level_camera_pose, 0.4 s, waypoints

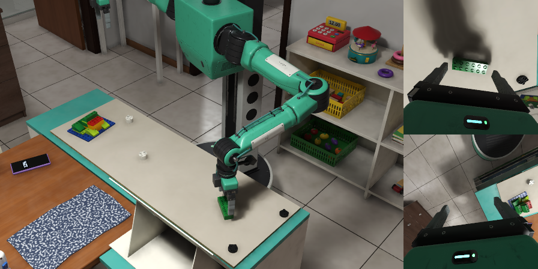R -458 899 2110, 1 100 0, 51 0 -86, 110. L 73 1164 1212, 0 100 0, 22 0 -98, 109. Base. Camera 1224, -1 59 81, 100 1 0
R385725778501600500551500414110 L518791553500600500522500402109 B500500500

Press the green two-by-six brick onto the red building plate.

L518791553500600501522500402109
